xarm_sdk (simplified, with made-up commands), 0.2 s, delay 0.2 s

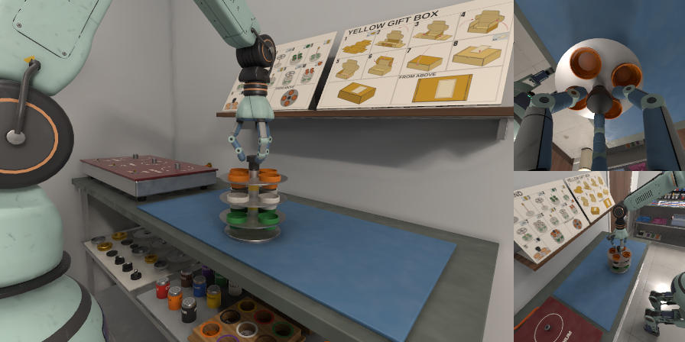R 437 37 211, 0 0 -100, 58 -81 0, 44, tips 0 -30 146, 26 15 147, -26 15 146. Base. Camera -63 -448 291, 72 68 -17, 69 -72 2
arm.set_servo_cartesian([437.1, 36.7, 210.9, 179.8, 0.0, 35.5])
arm.set_gripper_position(264)
arm.move_thumb(0.0, -29.8, 146.1)
arm.move_index(26.3, 15.1, 146.6)
arm.move_middle(-26.0, 15.0, 146.4)
base.move(0.0, 0.0, 0.0)

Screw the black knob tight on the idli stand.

arm.set_servo_cartesian([437.2, 36.6, 210.9, 179.7, -0.1, 84.9])
arm.set_gripper_position(263)
arm.move_thumb(0.0, -29.8, 146.0)
arm.move_index(26.5, 15.1, 146.6)
arm.move_middle(-25.7, 15.2, 146.3)
base.move(0.0, -0.1, 0.0)
